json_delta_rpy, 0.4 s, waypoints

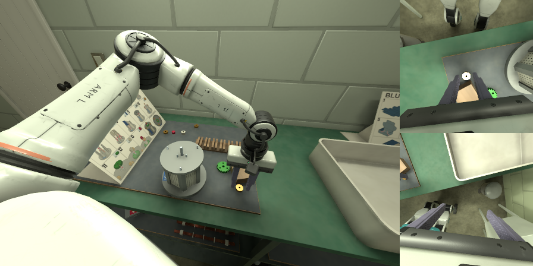R 384 -348 289, 0 0 -100, 0 -100 0, 128. L 446 63 44, 0 0 -100, -33 94 0, 41. Head 32 38. Camera 143 46 489, 67 42 -62, 53 -85 0

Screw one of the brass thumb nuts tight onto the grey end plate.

{"right": {"position": {"x": 0.0, "y": 0.1, "z": 0.1}, "rotation": {"roll": 0.0, "pitch": 0.0, "yaw": -0.1}}, "left": {"position": {"x": 0.2, "y": -0.2, "z": -14.5}, "rotation": {"roll": -0.1, "pitch": -0.5, "yaw": 0.0}}}
